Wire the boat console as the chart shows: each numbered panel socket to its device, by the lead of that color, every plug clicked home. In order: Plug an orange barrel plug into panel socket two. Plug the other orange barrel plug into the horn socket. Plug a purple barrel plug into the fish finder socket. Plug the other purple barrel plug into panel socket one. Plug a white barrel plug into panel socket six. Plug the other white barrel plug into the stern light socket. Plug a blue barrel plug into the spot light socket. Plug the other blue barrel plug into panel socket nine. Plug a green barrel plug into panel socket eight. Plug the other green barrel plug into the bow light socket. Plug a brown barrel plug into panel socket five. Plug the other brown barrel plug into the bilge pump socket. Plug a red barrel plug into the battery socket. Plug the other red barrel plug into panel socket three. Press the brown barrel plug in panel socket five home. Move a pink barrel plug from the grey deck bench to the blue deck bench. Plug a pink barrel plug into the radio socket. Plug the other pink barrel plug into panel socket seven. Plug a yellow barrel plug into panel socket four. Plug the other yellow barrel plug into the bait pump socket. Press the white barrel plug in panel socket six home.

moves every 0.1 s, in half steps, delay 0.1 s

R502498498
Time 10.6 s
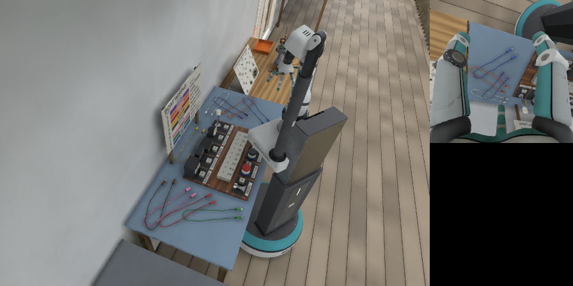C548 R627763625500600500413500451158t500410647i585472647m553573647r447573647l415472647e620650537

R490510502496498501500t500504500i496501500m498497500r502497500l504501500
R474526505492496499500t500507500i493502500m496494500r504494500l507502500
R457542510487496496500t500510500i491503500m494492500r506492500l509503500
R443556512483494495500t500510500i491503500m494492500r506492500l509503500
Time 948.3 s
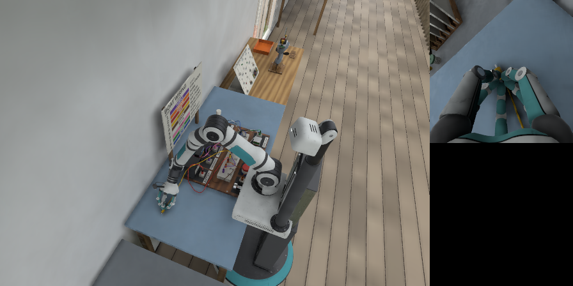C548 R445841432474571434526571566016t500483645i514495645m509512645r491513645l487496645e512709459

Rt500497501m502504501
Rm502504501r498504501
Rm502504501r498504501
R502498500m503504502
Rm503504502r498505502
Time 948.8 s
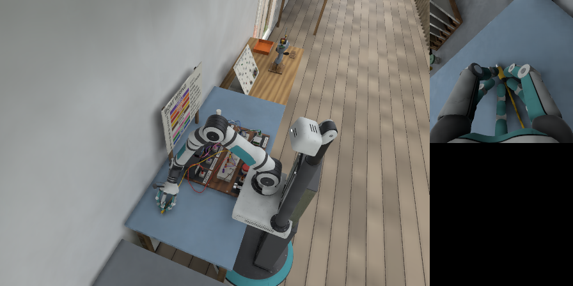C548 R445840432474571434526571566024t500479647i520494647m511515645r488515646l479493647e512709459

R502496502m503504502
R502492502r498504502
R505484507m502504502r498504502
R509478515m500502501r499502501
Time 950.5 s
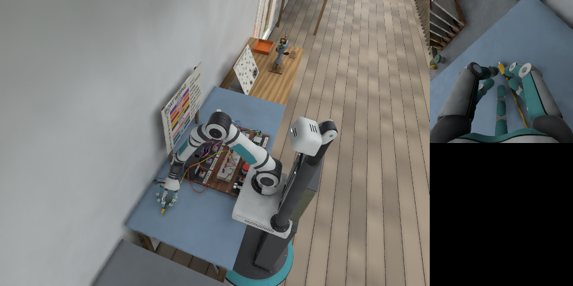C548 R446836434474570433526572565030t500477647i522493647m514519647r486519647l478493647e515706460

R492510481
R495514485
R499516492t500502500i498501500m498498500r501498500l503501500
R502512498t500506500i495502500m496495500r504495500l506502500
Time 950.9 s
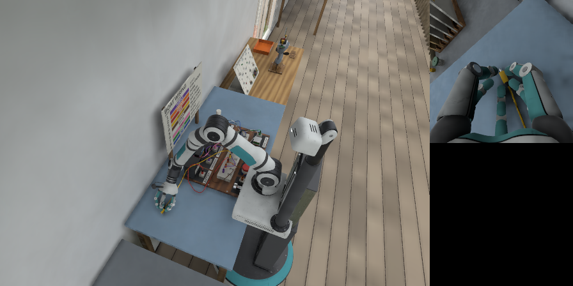C548 R444839429473570433526572565031t500477647i523493647m514519647r486519647l477493647e512708458

R502506500t500509500i491503500m495493500r505493500l509503500
R502504500t500506500i490503500m497496500r504497500l506502499
R502504502t500506500i494502500m498498500r502498500l507502499
Rt500502499i498501498m498499499r502499499l503501498
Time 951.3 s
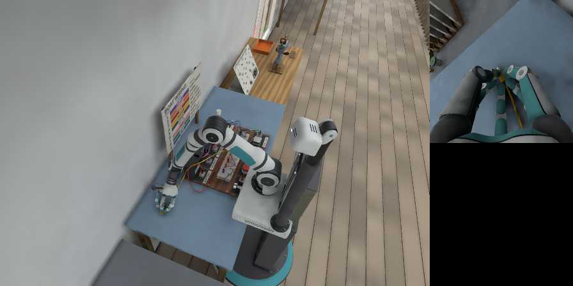C548 R444841429473570433526572564015t500485647i514496647m510512647r490512647l485495647e511710458

Rt500504498i495501496m495496497r505496497l506502497
R503498504t500504497i494502495m494495496r506495496l506502496
Rt500504498i494502497l507502497
Rt500501499i498501499m496498498r504498498l502501499
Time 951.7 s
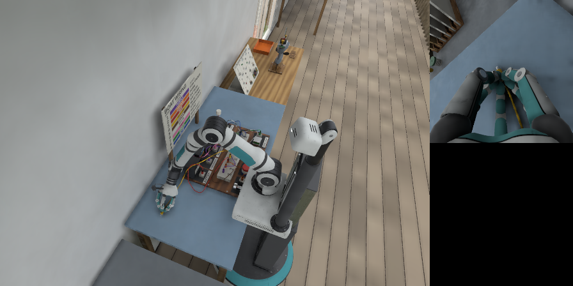C548 R444841429473570433526572564010t500488645i511496645m509510646r490510646l489496645e511710458

Rt500503499i495502498m494496497r506496497l505502498
R504498501l505502497
hold
Rt500503498m494495496
Rr506495496l505502497
hold
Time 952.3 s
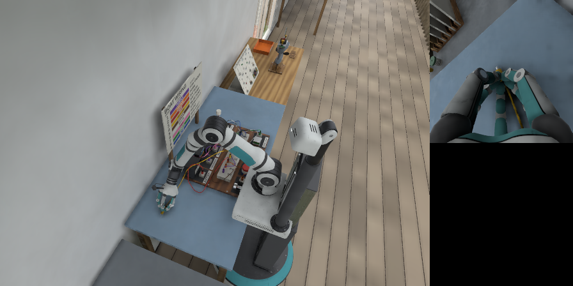C548 R444841429473570433526572564009t500489645i510497645m509509646r491509646l490497645e511710458

Rm494495497r506495497
hold
hold
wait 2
R502494502
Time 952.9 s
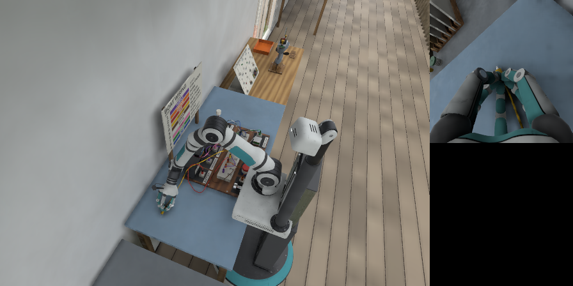C548 R444841429473570433526572564009t500489645i510497645m509509646r491509646l490497645e511710458

R502490502
R502486500
R500482500502498500500
R497476505515484495500
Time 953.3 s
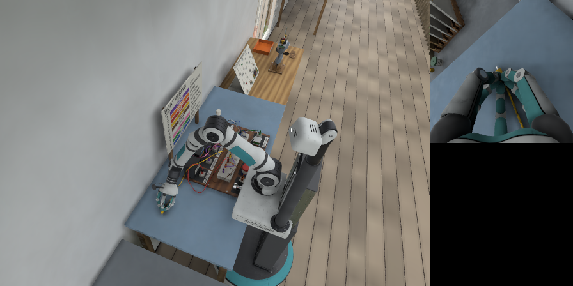C548 R444839429473570433526572565009t500489645i510497645m509509646r491509646l490497645e512709458

R494470509531470490500
R494470511543466488500
R496472511549468489500
R499476508553470490500
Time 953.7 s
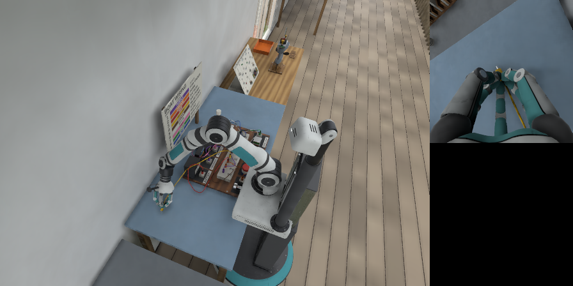C548 R443834432491586449515552584009t500489645i510497645m509509646r491509646l490497645e514704453

R501478506555472492500
R503482506556472496500
R505488505557472500500
R509492502556474504500
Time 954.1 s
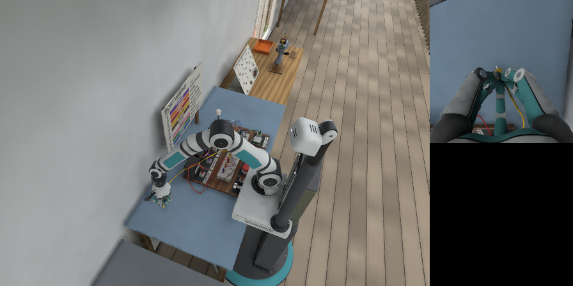C548 R443831434502599487496513599009t500489645i510497645m509509646r491509646l490497645e517700443

R511496502556474506500
R514500501555472510500
R516504501551470513500
R518508501545468514500
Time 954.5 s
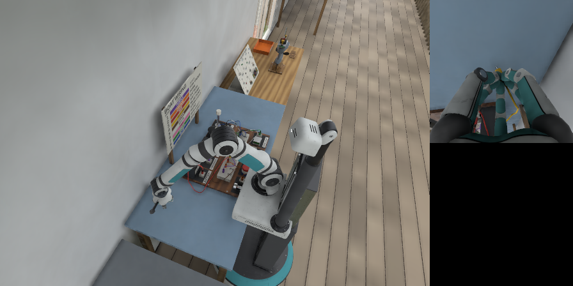C548 R445830436494596527477472593009t500489645i510497645m509509646r491509646l490497645e520698432

R519512503541466515500
R519514503536466518500
R518516501528468517500
R514510501516478509500
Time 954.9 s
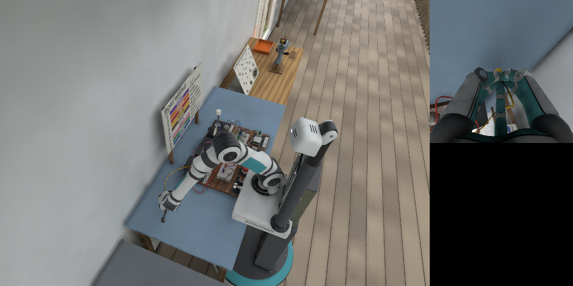C548 R448833437473583549461444573009t500489645i510497645m509509646r491509646l490497645e521698424

R506502501
hold
hold
R508510497514500508500
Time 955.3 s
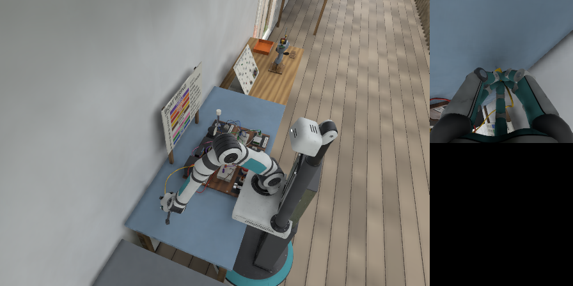C548 R448834437468580551458440568009t500489645i510497645m509509646r491509646l490497645e522698422

R510520490523500514500
R510518486514500510500t500503499l505502498
R508508490502500502500m495496497r505496497l504502498
R509506496491500496500t500501500i498501499m496497498r504497498l502501499
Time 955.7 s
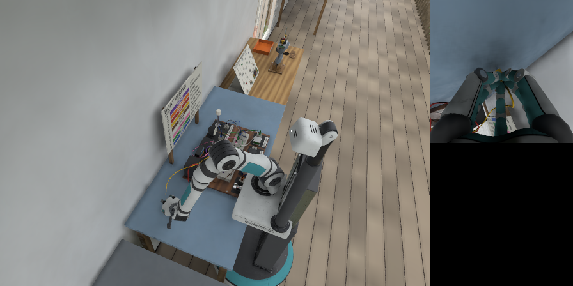C548 R449837435463572559462431561009t500489645i510497645m509509646r491510646l490497645e519702417

R508506497484500491500t500499500i501500500m498500499r502499499l499499500
R506502501472500483500t500497501i503499501m499501499r501500499l497498501
R503498504463500476500t500497501i503498501m499500499r501499499l497498501
R501494506459500475500i502499501r502499499
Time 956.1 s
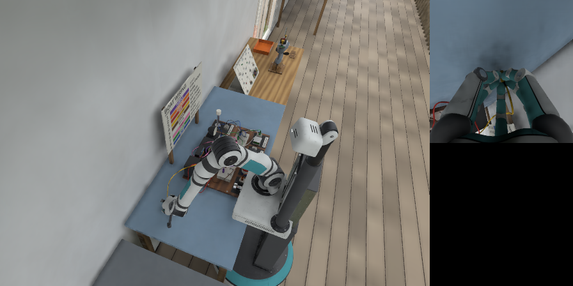C548 R451837434470583548456444570014t500487646i512497646m510513647r490513647l488496646e521700420

R499494504461500477500m498499499
R499494506463500478500m497498499r503499499
R497494507463500478500
R497494507461500477500m496498499r504499499
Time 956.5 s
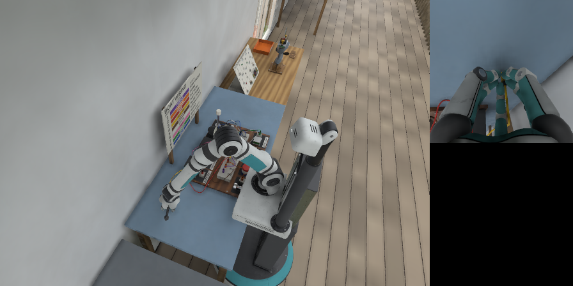C548 R451836434486596523449473582015t500485647i514496646m511512647r489512647l487495646e523696430

R497494507459500475500
R498496509457500475500m495499499r505499499
R496496509455500476500
R497498507459500477500m495500499r506500499
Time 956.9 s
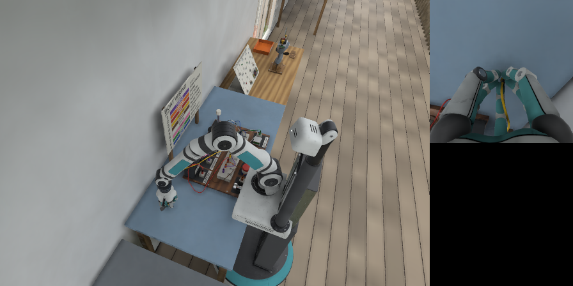C548 R451834434505600494447508585014t500485647i514496646m510511647r490511647l487495646e519698438

R499500504473500485500
R500500502482500491500m496501499
R500500500480500489500m498501499r502501499
R500500502477500488500m500501500r500501500
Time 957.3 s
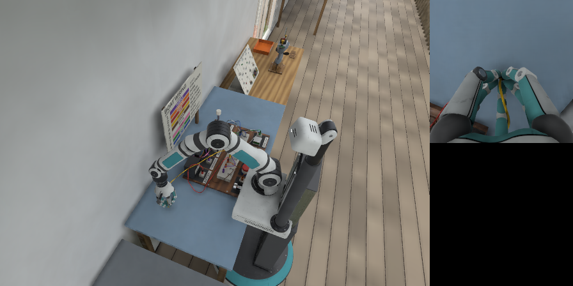C548 R450834434516596475450530581011t500485647i514496646m507511646r494511646l487495646e514703445

R501500504489500496500m501500500r499500500
R502500502503500504500r498500500
R502500500514500510500m501500500
R500500502518500511500
